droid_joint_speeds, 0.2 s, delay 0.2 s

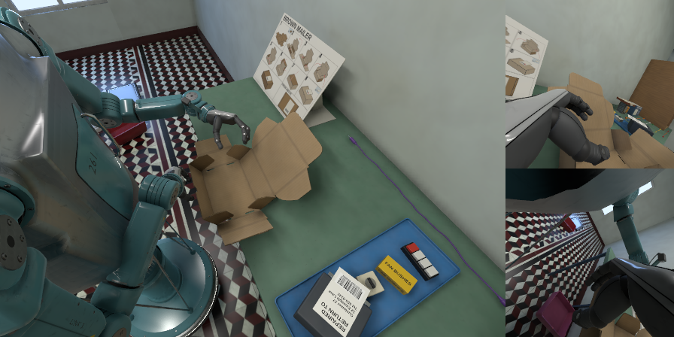R joints -4 10 -46 123 14 -67 -47, 264 37 835, 33 4 -94, 4 100 5, 50, tips 15 14 124, 21 79 125, 4 79 125. L joints 13 22 -16 86 105 -53 -15, 446 84 916, -21 -93 -29, -95 27 -17, 63, tips 15 -8 124, 21 -85 125, 4 -85 125. Torso joints 354. Base. Camera 279 -422 1467, 26 55 -79, 89 -45 -2

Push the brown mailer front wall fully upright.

[0.00, 0.00, 0.00, 0.00, 0.00, 0.00, 0.00, 0.48, 0.000, 0.000, 0.000, 0.000, 0.000, 0.000, 0.000, 0.000, 0.000, -0.11, -0.15, 0.06, -0.14, 0.07, 0.12, 0.00, 0.35, 0.000, 0.000, 0.000, 0.000, 0.000, 0.000, 0.000, 0.000, 0.000, 0.000, 0.000, 0.000, 0.00]
